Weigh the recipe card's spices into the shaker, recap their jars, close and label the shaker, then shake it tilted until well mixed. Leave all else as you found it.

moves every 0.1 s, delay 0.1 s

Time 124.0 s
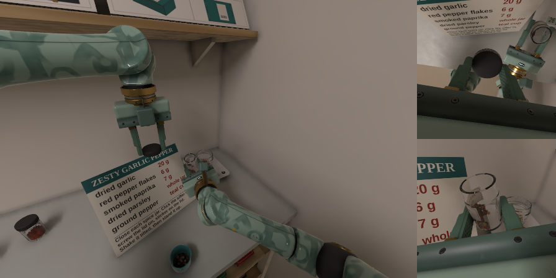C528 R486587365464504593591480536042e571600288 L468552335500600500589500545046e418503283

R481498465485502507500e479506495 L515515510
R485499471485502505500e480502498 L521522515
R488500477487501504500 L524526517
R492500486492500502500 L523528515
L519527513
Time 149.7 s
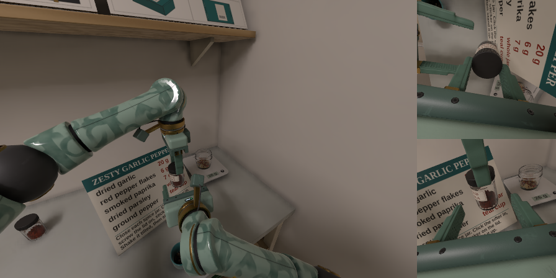C528 R482583338464523590593500538078e565606281 L481575345500600501457499590046e429538298

R489506525
R486508530
R487507529
R492504517
hold
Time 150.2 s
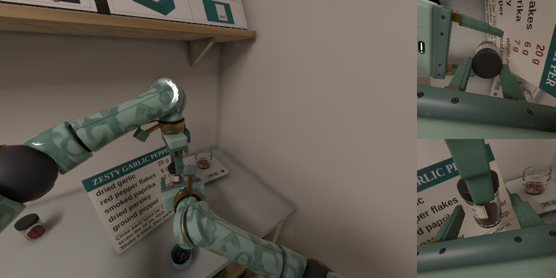C528 R476586351464523590593500537078e560604284 L481575345500600501457499590046e429538298

hold
R501499499499499500460
R500500500499500500460
R500499500500500500460
R500499499500500500490 L500499499499500500500
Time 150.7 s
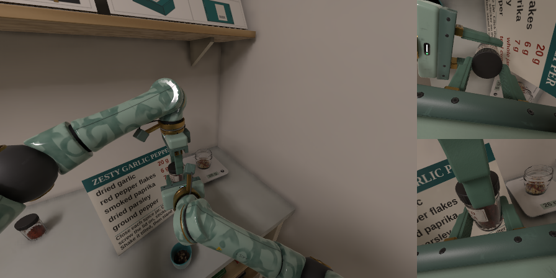C528 R476586351463524590593500538043e560604285 L481575345500600501457499590046e429538298

R500499499500500500490
R500499500501500500490
hold
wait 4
L500499499499492500500
L500499499499482500500
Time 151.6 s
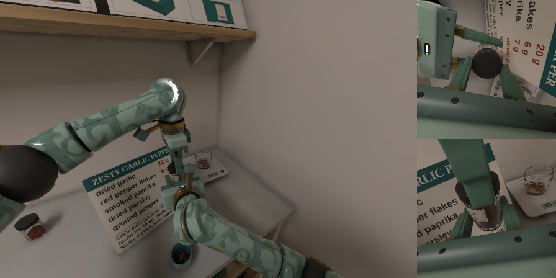C528 R476586351463524590593500538042e560604285 L481575345500600500457499590046e429538298

L501498499499470500500
L501498499499461500500
L501498499499452500500
L500498499499447500500
L501498498499444500500
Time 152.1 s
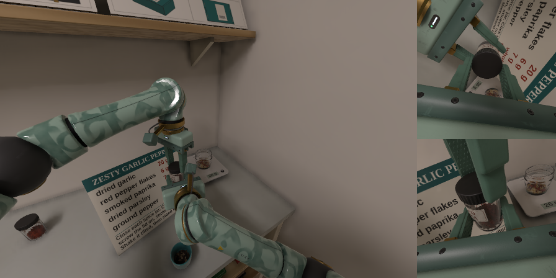C528 R477586351463524590592501538042e561604285 L481574346500600500410500544046e428532297

L502498498499445500500
L502498497499444500500
L503498497499444499500
L503498497499444499500e505479496
L503497497498444499500
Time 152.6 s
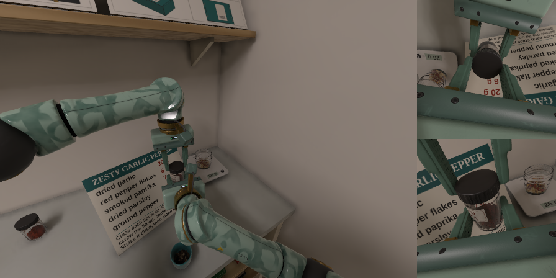C528 R477586351463523590593502538042e561604284 L480574346500600501410500456046e427525295

L504497497498444499500
L504497498498443499500
L504497497498444499500
L504497497498444499500
L505498498498443499500e507494498
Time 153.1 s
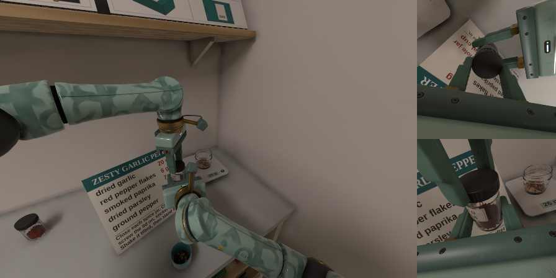C528 R477586351463524590593502537042e561604285 L480574346500600501491501400046e430516293

L505497498498444499500e505498499
L504498498499444499500e501502500
L504498498499443498500e501502501
L504497499499444498500e500501499
L504497499500444498500e502500501
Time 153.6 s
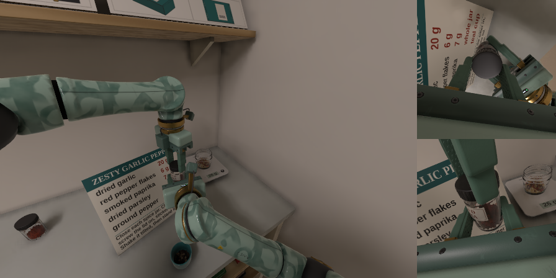C528 R477586351464524590593501537042e561604285 L480574345498600500586501450046e431514292

R497500497 L504497499500444498500e499500499
L504498499500447498500e500501500
L503498500500466498500
L503498500500488498500
L503497500
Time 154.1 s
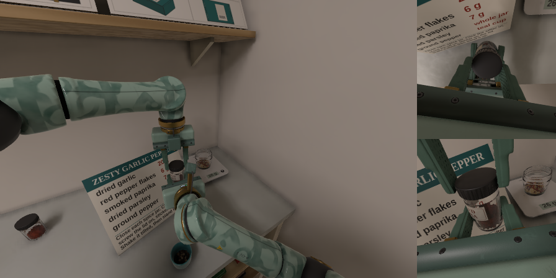C528 R477586351464524590593500537042e561604285 L480574345498600499596502528046e432514292

hold
L503498500501497498500
L503498500501484498500e496503500
L503497500501470498500e496503500
L503497500501469498500
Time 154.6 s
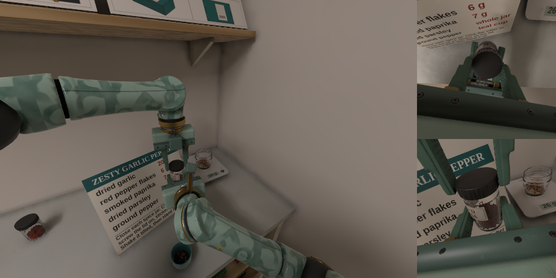C528 R477586351464523590593500538042e561604285 L480574345498600499593502537046e432514292

L502496500501476498500e498497498
L502490499500488499500e500497498
L500481499
L494472494500503500500
R501499501 L486468489500508500500
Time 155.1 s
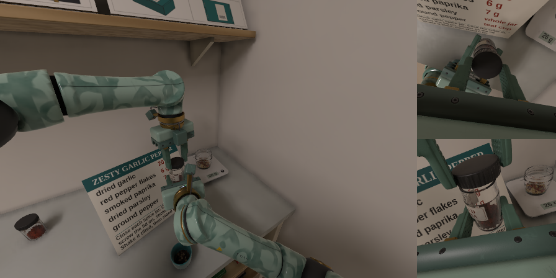C528 R476586351463523590593500538042e560604284 L481570345500600499575500567046e432513292

R504499508505500498500 L478468484500512500500
R509499518511499497500 L475471481500514500500
R514499527516498496500e520497504 L477475482499513500500
R517500533517498494500 L482480486499510500500
R520501539515498490500 L490489492499506501500
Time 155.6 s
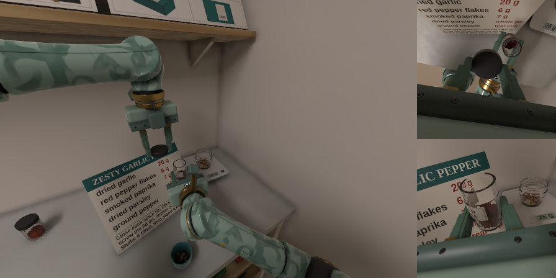C528 R481586360463510592592489538042e567603286 L469553337501600500587500550046e419504284

R523503544513499486500
R524503546510499484500
R524502546508499482500
R522500543506499482500
R521499541506499482500
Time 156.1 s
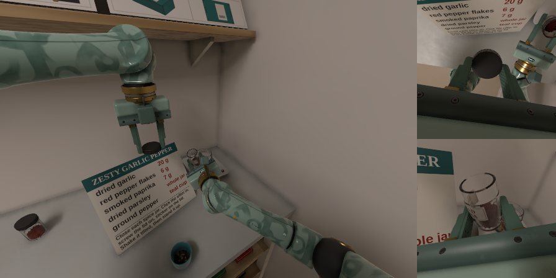C528 R491587381462502593585460535042e573595292 L468552336500600499589501547046e418504283

R520499539506499482500
R520499538507500481500
R518499536507500481500
R516499533506499482500
R514499531506499481500
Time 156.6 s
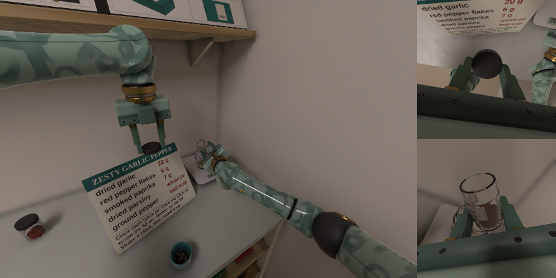C528 R503587404462503593563428528042e574582302 L468552336500600499589501547046e418504283

R512499528506499481500
R510499525506499481500
R509500522506499482500
R506501517507499482500
R504503512507499482500
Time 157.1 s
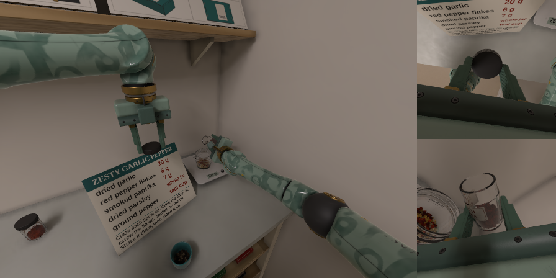C528 R508587417462506592538410521042e568575306 L468552336500600499589501547046e418504283

R501503507507499481500
R499504503507499482500
R499504501506499485500
R499503500505499488500
R499501499503499493500
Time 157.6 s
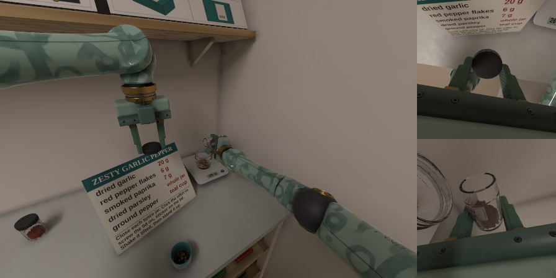C528 R509589421463507592507401510042e563573307 L468552336500600499589501547046e418504283

R499500499
hold
hold
hold
hold
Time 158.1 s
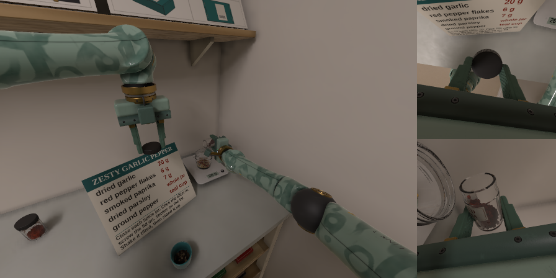C528 R509590421462507592500400508042e562573307 L468552336500600499589501547046e418504283

hold
L500499498501500500500
hold
hold
L500500499
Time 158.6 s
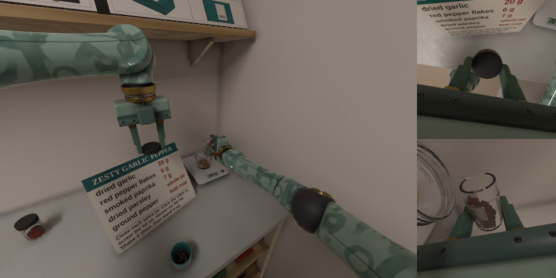C528 R509590421462507592501400508042e563573307 L468552336500600500589500546046e418504283

hold
hold
hold
hold
hold
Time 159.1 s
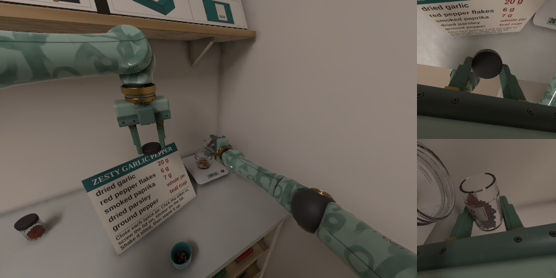C528 R509590421462507592501400508042e562573307 L468552336500600500589500547046e418504283

R499499499503500494500
R497499499506499487500
R496499498507498484500
R496499498507499484500
R496498498507499484500
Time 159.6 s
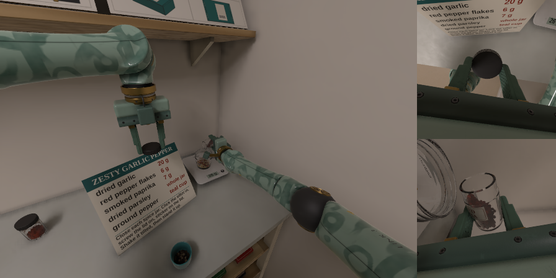C528 R508590420462506592485401501042e562572307 L468552336500600500589500547046e418504283

R496497498505499486500
R499498499501500497500
R503501500496500509500
R504502501494501514500
R504500501494501514500
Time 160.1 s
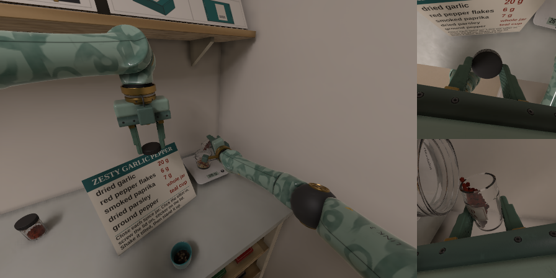C528 R507590420462507592477403498042e562572307 L468552336500600500589500547046e418504283

R502498500497501509500
R502499499
R500499499500500501500
hold
R500499499
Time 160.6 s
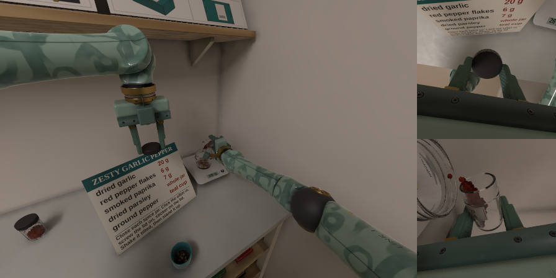C528 R508590421462507592488401502042e562573307 L468552336500600500589500547046e418504283

hold
hold
hold
hold
hold
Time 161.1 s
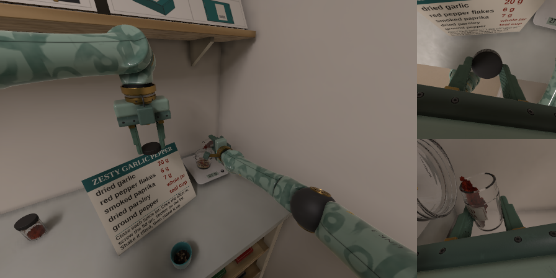C528 R508590421462507592488401502042e562573307 L468552336500600500589500547046e418504283

R499499499502500494500
R497499499504499489500
R496498498506499487500
R496497498506499487500
R496496498506499487500
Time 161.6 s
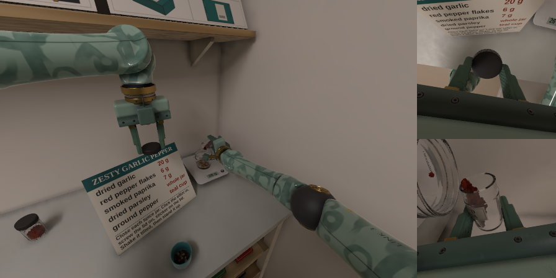C528 R507590420462507592476403497042e562571307 L468552336500600500589500547046e418504283

R496496498504499489500
R499499499500500499500
R503501501496501509500e500501499
R505503501494501514500
R505501501494501514500
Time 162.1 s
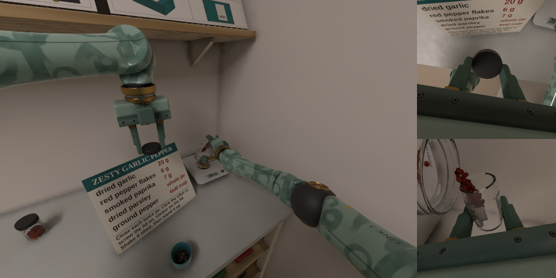C528 R506590420463507592470405495042e562570308 L468552336500600500589500547046e418504283

R503500500496501510500
hold
hold
R500499499
hold
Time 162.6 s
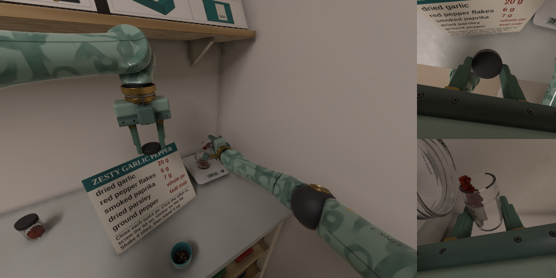C528 R508590421463507592482402500042e562571307 L468552336500600500589500547046e418504283

hold
hold
hold
R499498499503499495500
R497498498505499489500
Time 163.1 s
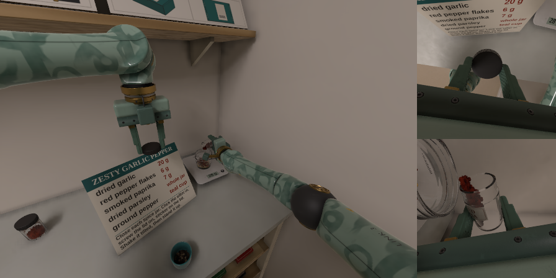C528 R508590420463507592481402500042e562571307 L468552336500600500589500547046e418504283

R496497498506499486500
R496495498506499487500
R495494498505499487500
R496495498504499489500
R499499499501500499500
